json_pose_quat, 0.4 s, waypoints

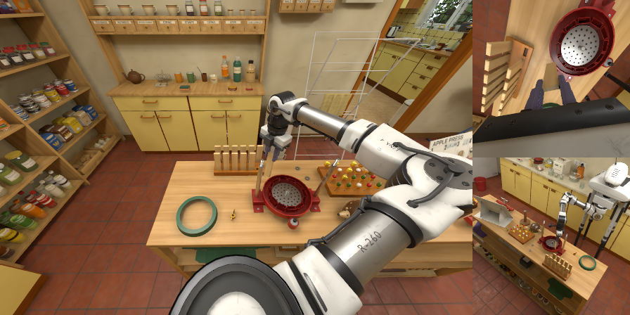R 720 -143 223, 0 0 -100, -78 -62 0, 29. Base. Head 0 44. Camera 252 0 666, 72 0 -69, 0 -100 0
{"arm": {"position": [0.720, -0.143, 0.223], "rotation": [0.000, -0.901, 0.433, -0.001], "gripper": 0.029}, "base": [0.000, 0.000, 0.000], "head": [0.000, 0.768]}

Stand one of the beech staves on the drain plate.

{"arm": {"position": [0.657, -0.154, 0.226], "rotation": [0.002, -0.742, 0.670, 0.001], "gripper": 0.021}}
